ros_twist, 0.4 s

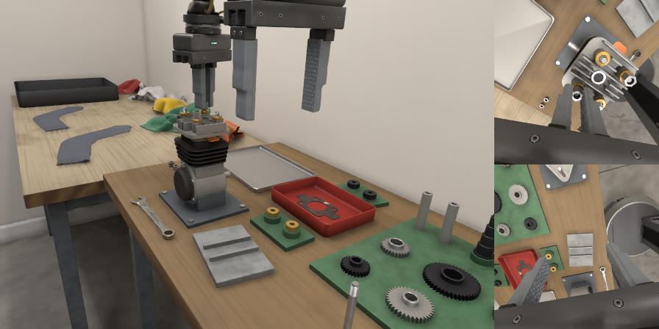R 444 -298 266, 0 0 -100, -100 -6 0, 76. L 494 22 203, 0 1 -100, -89 -45 0, 12. Base. Camera 235 -590 339, 47 80 -37, 87 -49 3

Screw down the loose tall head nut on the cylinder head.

right_twist: {linear: {x: 0.000, y: 0.000, z: 0.000}, angular: {x: 0.00, y: 0.00, z: 0.00}}
right_gripper: {position: 0.076}
left_twist: {linear: {x: 0.000, y: 0.000, z: 0.000}, angular: {x: 0.00, y: 0.01, z: -2.19}}
left_gripper: {position: 0.000}
cmd_vel: {linear: {x: 0.000, y: 0.000}, angular: {z: 0.000}}
